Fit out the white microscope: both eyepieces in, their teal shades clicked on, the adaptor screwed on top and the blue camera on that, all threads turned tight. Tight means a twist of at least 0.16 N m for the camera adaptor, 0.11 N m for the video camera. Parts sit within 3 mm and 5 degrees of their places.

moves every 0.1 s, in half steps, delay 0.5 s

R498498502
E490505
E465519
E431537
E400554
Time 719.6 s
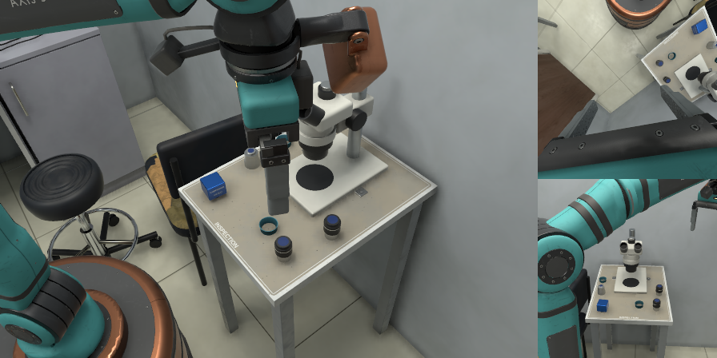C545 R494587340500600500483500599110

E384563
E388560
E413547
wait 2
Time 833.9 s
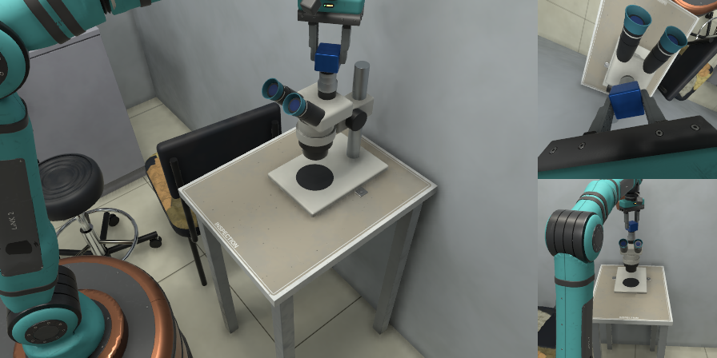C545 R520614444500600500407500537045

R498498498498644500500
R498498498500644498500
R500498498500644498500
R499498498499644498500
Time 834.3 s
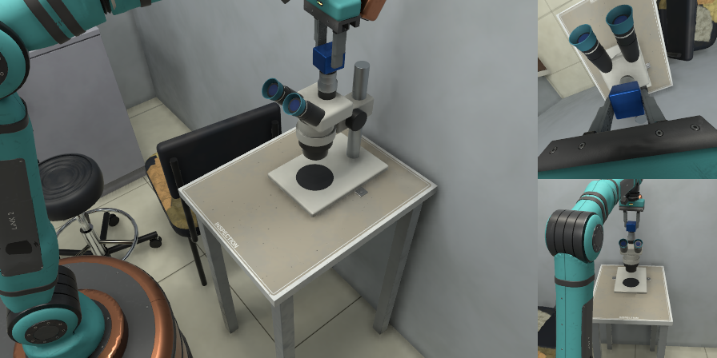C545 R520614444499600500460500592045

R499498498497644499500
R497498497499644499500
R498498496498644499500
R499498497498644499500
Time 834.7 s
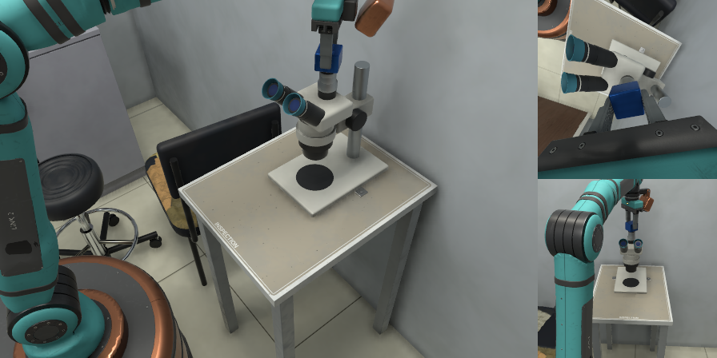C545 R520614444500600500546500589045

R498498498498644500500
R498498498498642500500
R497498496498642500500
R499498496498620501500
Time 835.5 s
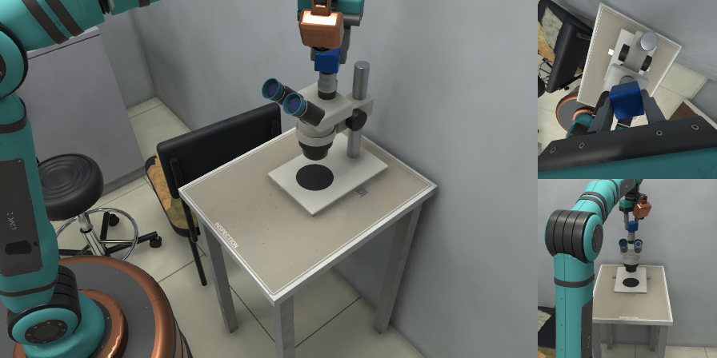C545 R520614444500600500593500463045

hold
R497498498499500502527
hold
R497498498500498500500
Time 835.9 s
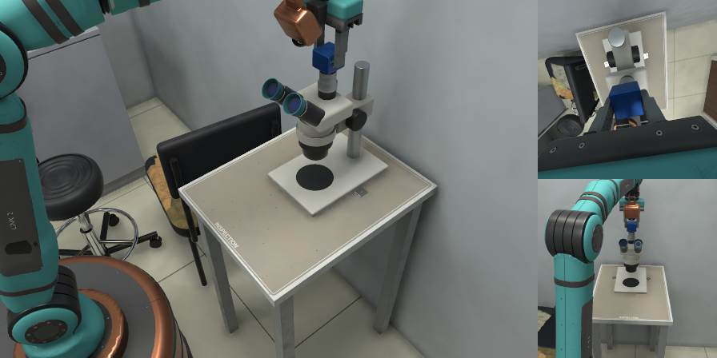C545 R520614444500600500562500422045

R498496499500492500500
R498496499500456500500
R500496497500414500500
R500498497500380500500
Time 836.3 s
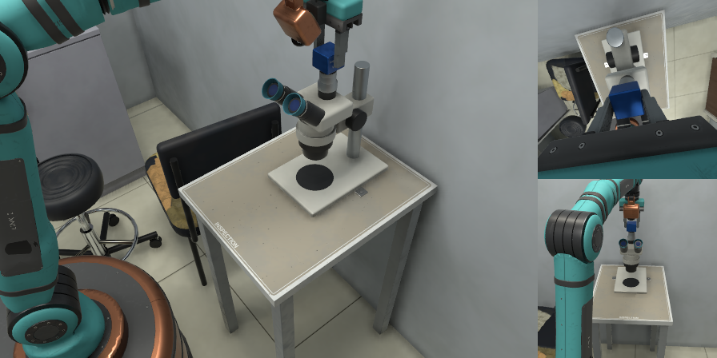C545 R520615444500600500561500421068

R497498497500364500500
R496498498500358500500
R497498499500356500500
R498496498500356500500
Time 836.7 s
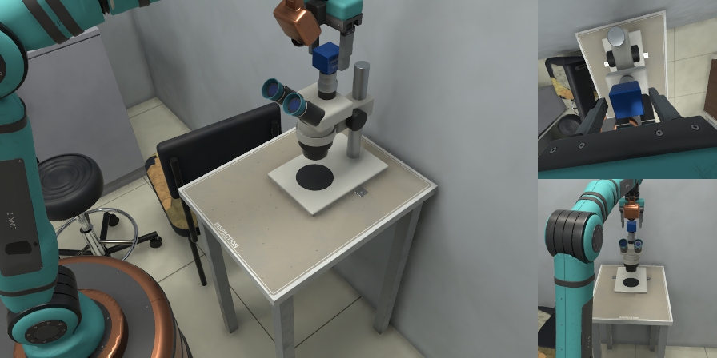C545 R520614444500600500569500428072

R498496498500356500500
R498496498500356500500
R499498497500356500500
R498498499500358500500
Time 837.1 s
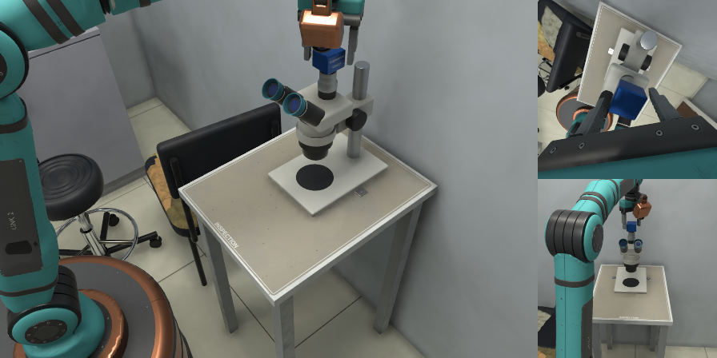C545 R520615444500600500598500482072

R499498499500358500500
R497498499500358500500
R497498499500356500500
R498498498502356500500
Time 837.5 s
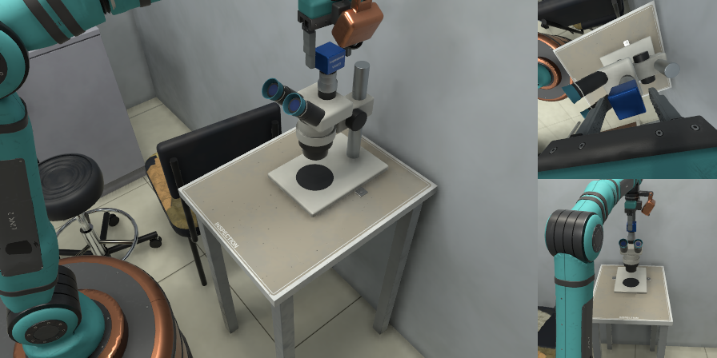C545 R520614444500600500576500565072

R498496498502356500500
R498496498502356500500
R499496497500356500500
R499498497500356500500
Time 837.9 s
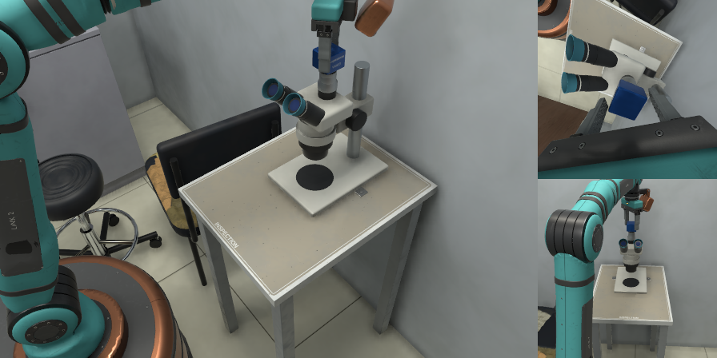C545 R520614444500600499518501598072

R499498499500356500500
R498498497500356500500
R497496499500356500500
R498496498500358500500
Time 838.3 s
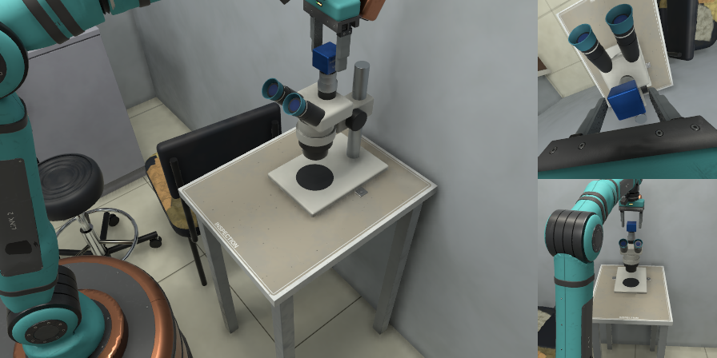C545 R520614444500600500435500576072

R498496498500364502500
R498498498500400502500
hold
R498498499500478500500
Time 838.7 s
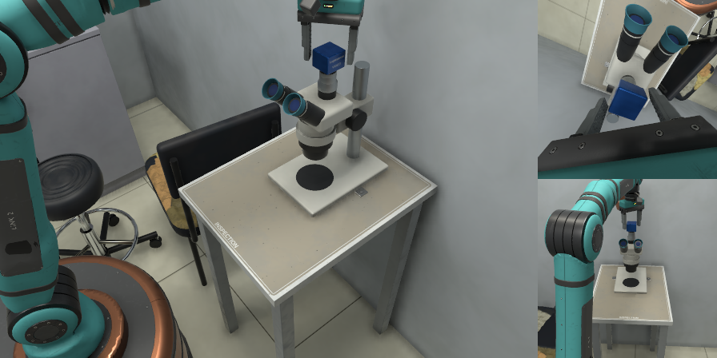C545 R520615444500600500402500518072

hold
hold
hold
R500498497500500500461
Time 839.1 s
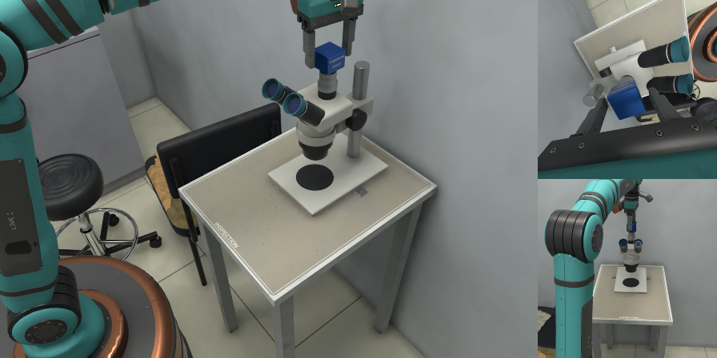C545 R520614444500600500418500443072

hold
hold
hold
hold
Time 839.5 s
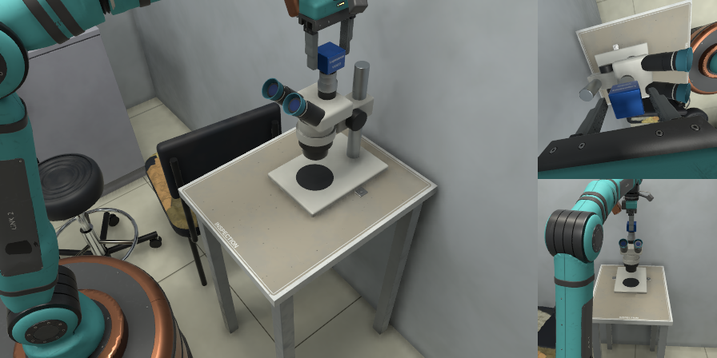C545 R520614444500600500421500439072

hold
R497498498500524500500
R497498498500566500500
R497498498500608500500
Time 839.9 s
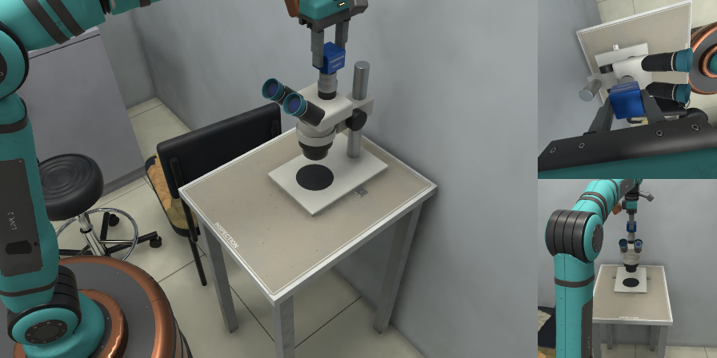C545 R520615444500600500421500439045

R498498499500632500500
R498498499500642500500
R498498498500644500500
R498498498500644498500
R498498498500644498500
R497498499499644498500
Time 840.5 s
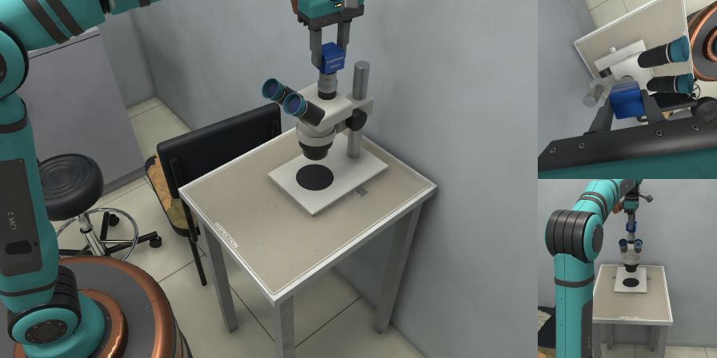C545 R520615444500600500405500470045

R499498498500644500500
R499498499500644500500
R498498499500644500500
R499498497498644499500
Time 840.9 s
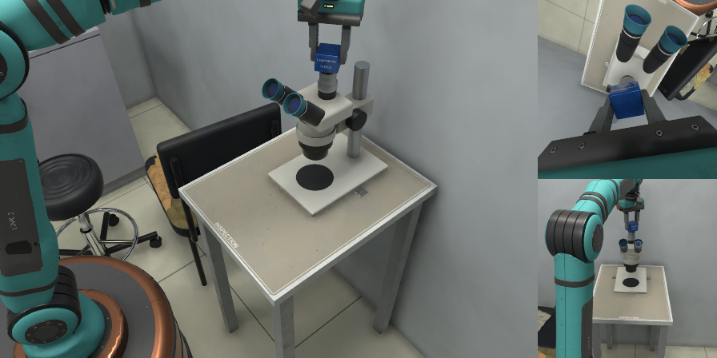C545 R520615444500600500411500546045

R498498498498644500500
R498498498500644500500
R498498498500644498500
R499498498499638498500
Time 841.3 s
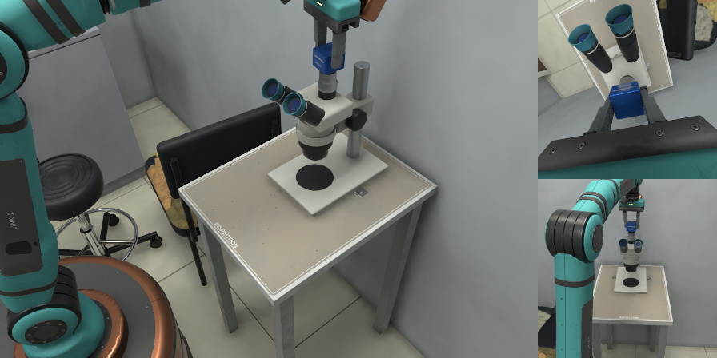C545 R520615444500600500470500595045

R499498498500624500500
R497498497500602500500
R498498496500580500500
R499498497498558499500
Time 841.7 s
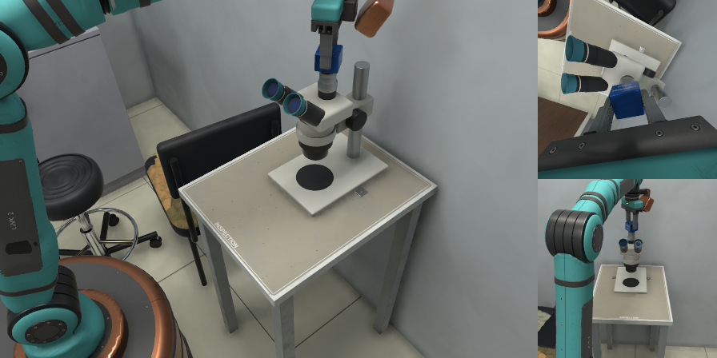C545 R520615444500600500546500589045

R499498497498540499500
R499498497498526499500
hold
hold
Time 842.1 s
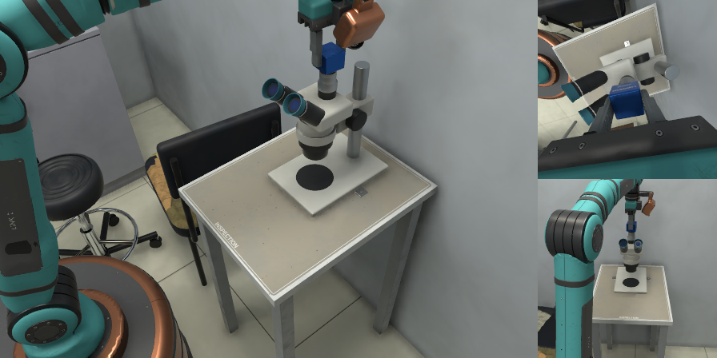C545 R520615444500600500591500542045

hold
hold
R498498498500502500517
hold
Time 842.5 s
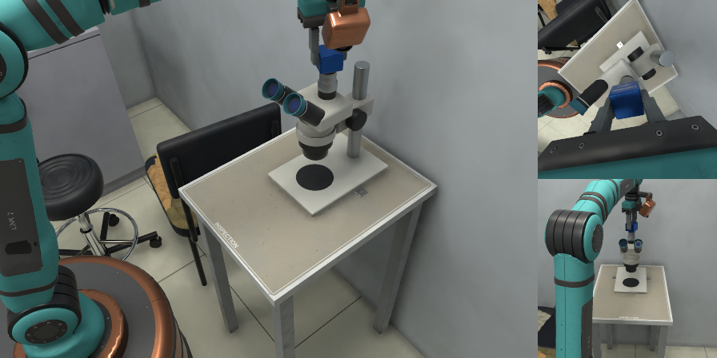C545 R520615444500600500598500520045

R498496498
hold
hold
hold
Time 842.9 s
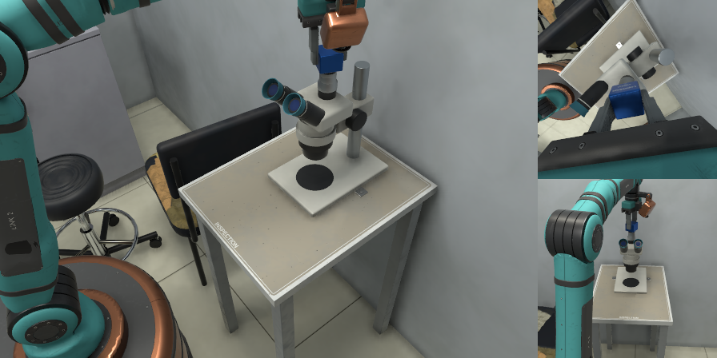C545 R520615444500600500598500519053

R498496498
R498490498
R496482497
R492464497
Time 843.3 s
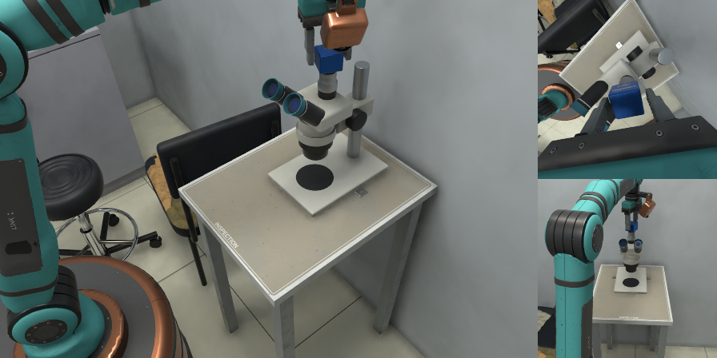C545 R520615444500600500598500518062

R485446493
R462440483
R438442472
R406454456
R385462448
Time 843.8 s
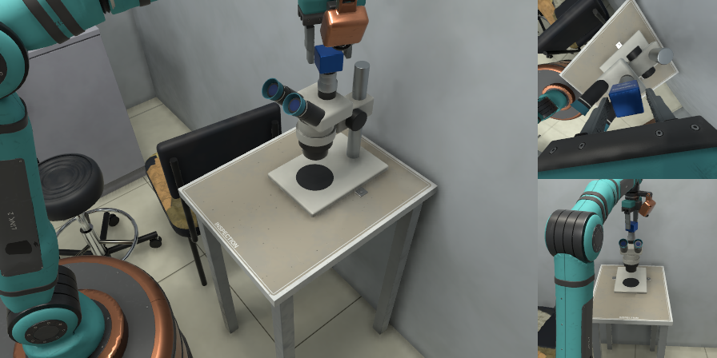C545 R520613444500600500598500518062

R378470443
R384476446
R410484457
R438488470
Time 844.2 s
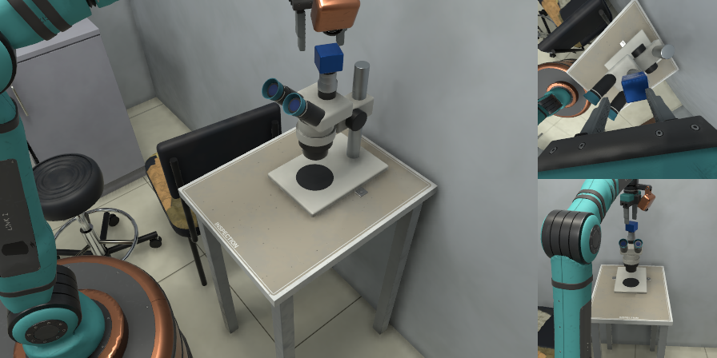C545 R512604441500600500598500518062

R468494484
R485496491
hold
hold
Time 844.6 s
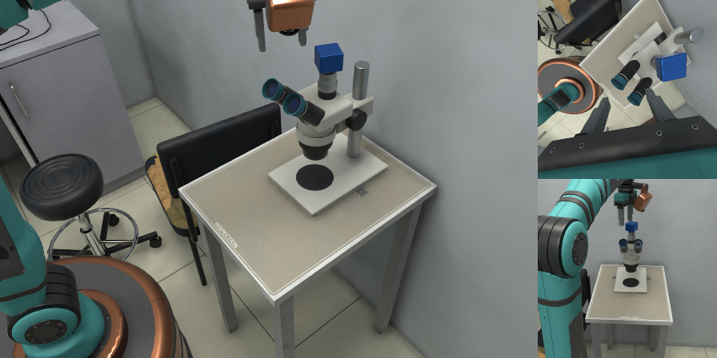C545 R494600433501600500598499518062

hold
hold
hold
hold
